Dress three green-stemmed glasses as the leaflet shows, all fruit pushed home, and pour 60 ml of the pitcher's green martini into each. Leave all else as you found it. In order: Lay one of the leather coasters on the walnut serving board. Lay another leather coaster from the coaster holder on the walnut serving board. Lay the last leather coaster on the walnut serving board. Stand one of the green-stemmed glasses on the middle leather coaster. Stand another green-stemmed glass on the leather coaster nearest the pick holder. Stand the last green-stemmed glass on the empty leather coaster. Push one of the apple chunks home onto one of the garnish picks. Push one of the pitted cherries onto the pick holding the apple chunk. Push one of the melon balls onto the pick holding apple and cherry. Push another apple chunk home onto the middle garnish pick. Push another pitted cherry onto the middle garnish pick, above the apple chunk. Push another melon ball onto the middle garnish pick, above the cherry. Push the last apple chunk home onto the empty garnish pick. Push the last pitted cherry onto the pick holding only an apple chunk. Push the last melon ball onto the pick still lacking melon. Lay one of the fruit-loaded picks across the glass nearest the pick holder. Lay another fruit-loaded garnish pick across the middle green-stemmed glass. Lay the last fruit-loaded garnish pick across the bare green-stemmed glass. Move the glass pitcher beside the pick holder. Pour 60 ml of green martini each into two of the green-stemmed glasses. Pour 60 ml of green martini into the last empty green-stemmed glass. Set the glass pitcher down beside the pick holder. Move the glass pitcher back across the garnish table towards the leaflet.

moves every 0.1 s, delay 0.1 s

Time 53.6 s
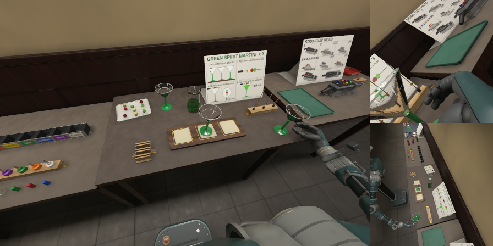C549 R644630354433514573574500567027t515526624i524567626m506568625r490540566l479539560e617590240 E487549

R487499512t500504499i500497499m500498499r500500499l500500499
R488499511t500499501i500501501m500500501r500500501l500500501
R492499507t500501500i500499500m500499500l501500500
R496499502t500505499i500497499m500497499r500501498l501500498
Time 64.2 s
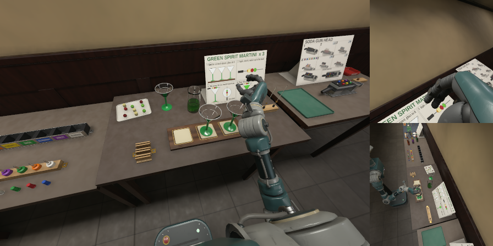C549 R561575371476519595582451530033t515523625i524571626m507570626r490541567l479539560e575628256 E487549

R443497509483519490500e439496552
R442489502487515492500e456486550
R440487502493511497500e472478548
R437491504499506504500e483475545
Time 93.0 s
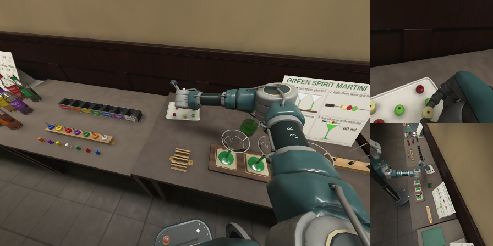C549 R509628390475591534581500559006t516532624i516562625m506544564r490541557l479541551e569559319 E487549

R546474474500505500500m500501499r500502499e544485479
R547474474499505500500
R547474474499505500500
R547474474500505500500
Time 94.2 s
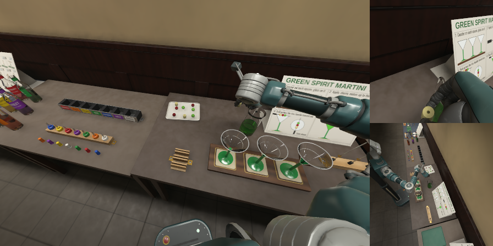C549 R566597360483591539592500540006t516532624i516562625m506545563r490543556l478541551e616550279 E487549

R548484473500506500500
R549487473500505499500
R549490472500505499500e511513448
R550493472500505500500e507515449
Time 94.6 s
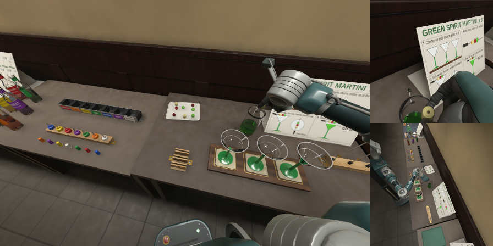C549 R587590350486591540594500533006t516532624i516562625m506545563r490543556l478541551e623553259 E487549

R550495472500505500500e504516450
R551497472500505500500e501515450
R551498471500505499500e498516452
R552499471500506499500
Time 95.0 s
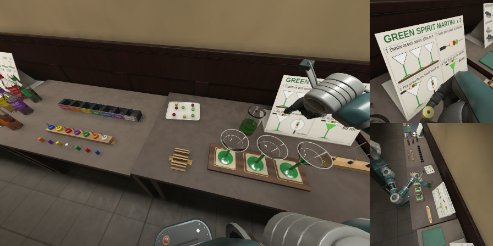C549 R608588339488591541596500527006t516532624i516562625m506545563r490543556l478541551e625559239 E487549

R552500471500506500500
R551500471500505500500
R551499472500505500500
R551499472500505499500e492508474
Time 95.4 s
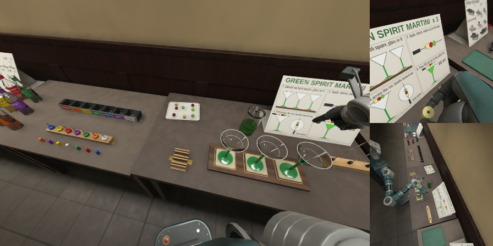C549 R629588327491591541598501519006t516532624i516562625m506545563r490543556l478541551e623563222 E487549

R551500472500505499500e492509477
R551500472500506500500e493507481
R551499472500506500500e494504485
R551499472500505499500e495503488
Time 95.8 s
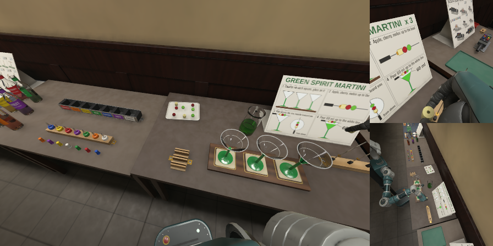C549 R651588316494591542599501512006t516532624i516562625m506545563r490543556l478541551e620566212 E487549

R551500472500505499500e496503491
R551500472500505499500
R551499473500506500500
R550499473500506500500
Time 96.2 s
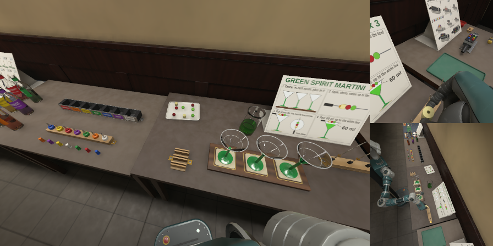C549 R673588305497591542600500505006t516532624i516562625m506545563r490543556l478541551e618567208 E487549

R550499473500506499500
R546500475500505499500
R539499479500504499500
R525500487
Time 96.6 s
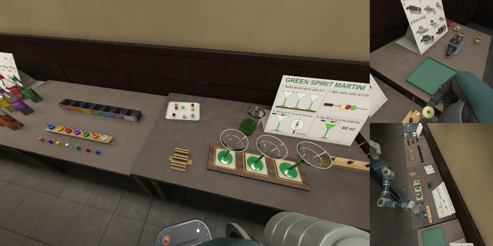C549 R694588294500591542600501498006t516532624i516562625m506545563r490543556l478541551e619565209 E487549

R511499495
R501499500500501499500
hold
hold
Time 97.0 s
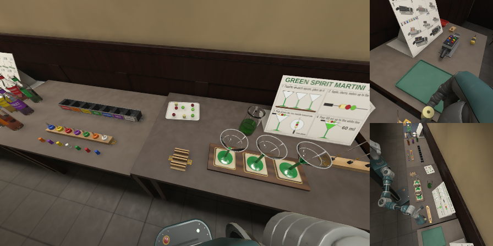C549 R701588290501591542600500496006t516532624i516562625m506545563r490543556l478541551e619565211 E487549

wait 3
R498499501
hold
R498499501
hold
hold
R498502512
R498505522
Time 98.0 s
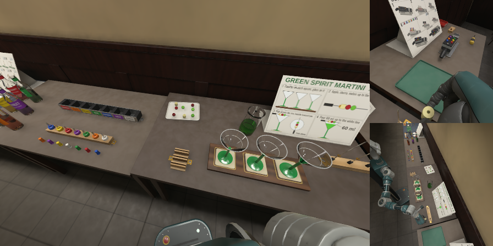C549 R701588290502591542600500495006t516532624i516562625m506545563r490543556l478541551e619565211 E487549

R499507529e507501523
R499507527
R499504517
R498500506
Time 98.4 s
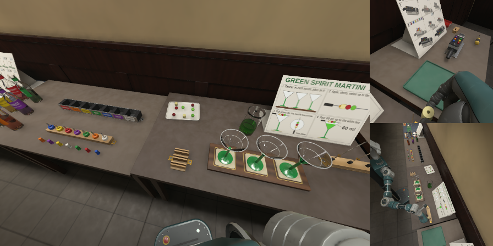C549 R701591300502591542600500496006t516532624i516562625m506545563r490543556l478541551e621565218 E487549

hold
hold
R499500500
hold
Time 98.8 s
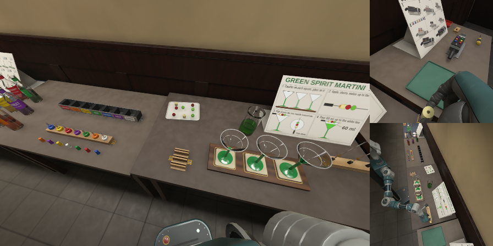C549 R701591302502591542600500495006t516532624i516562625m506545563r490543556l478541551e622564219 E487549

R499501503
R500504506
R501506508
R502508508
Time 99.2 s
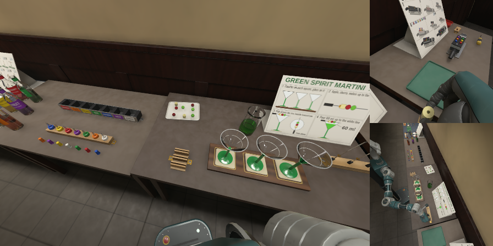C549 R701592303502591542600500495006t516532624i516562625m506545563r490543556l478541551e622564220 E487549

R502509506
R502510503
R503509501
R503509500
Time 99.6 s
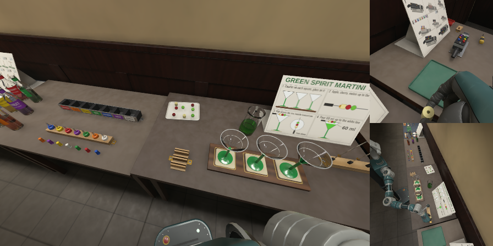C549 R703596305502591542600500495006t516532624i516562625m506545563r490543556l478541551e622564222 E487549

R502506500
R500503500
hold
hold
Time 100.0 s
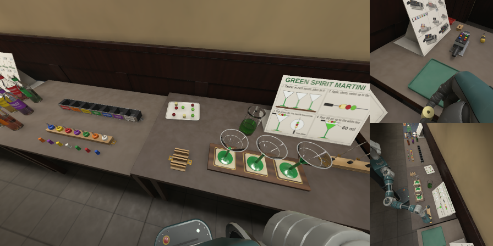C549 R704598305502591542600500495006t516532624i516562625m506545563r490543556l478541551e623565223 E487549

Rt501519494i503481493m500499501r500500501
R498503500t503529488i505472487
R497519500t503529487i505471486
R496537500t502530487i505470486m500501500r500500499
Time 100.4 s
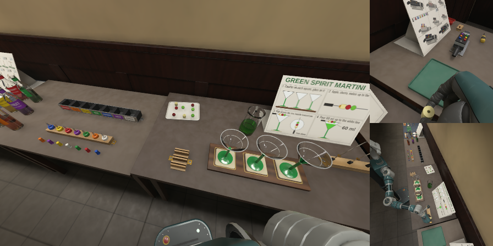C549 R704599305502590542600500496004t516533624i516561625m506544563r490543557l478541551e623565223 E487549

R498547500
R498540500m500501499e499511504
R497535499e499512505
R497533499e499510506
